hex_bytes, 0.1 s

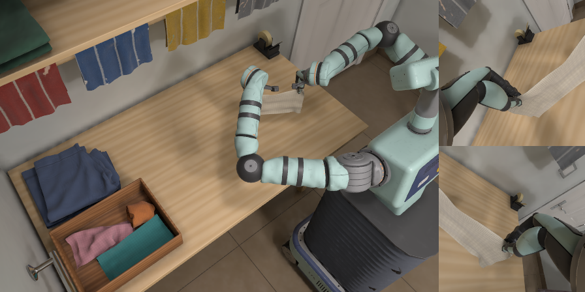R 317 1032 964, -1 100 0, -12 0 99, 0, tips 11 31 105, 18 39 104, 4 43 106. L 126 1034 940, -1 100 0, 12 1 -99, 0, tips 11 -31 105, 18 -41 105, 3 -40 105. Base. Camera 2052, 1 83 56, 100 -2 0

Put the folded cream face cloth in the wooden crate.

7F6803805800800800FFF800800800800800800800800800800800800800800800FFF800800800800800800800800800800800800
